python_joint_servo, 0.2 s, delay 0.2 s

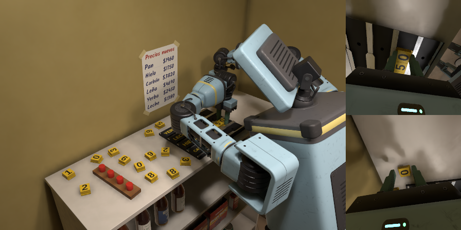R joints 137 14 -125 56 -54 81 110, 634 -170 62, 1 1 -100, -98 -20 -1, 44. L joints 116 6 -83 86 -87 97 -2, 469 -41 33, 1 -1 -100, -99 -14 0, 33. Torso joints 442. Base. Camera -335 820 766, 70 -50 -52, -59 -81 -1
right.servo_j([2.387, 0.251, -2.181, 0.977, -0.949, 1.419, 1.916])
right.gripper.move(0.044)
left.servo_j([2.022, 0.102, -1.451, 1.493, -1.526, 1.687, -0.033])
left.gripper.move(0.033)
torso.move(0.442)
base.move(0.000, 0.000, 0.000)

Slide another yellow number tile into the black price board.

right.servo_j([2.387, 0.251, -2.181, 0.975, -0.949, 1.420, 1.916])
left.servo_j([2.014, 0.187, -1.449, 1.585, -1.524, 1.691, -0.026])
left.gripper.move(0.024)
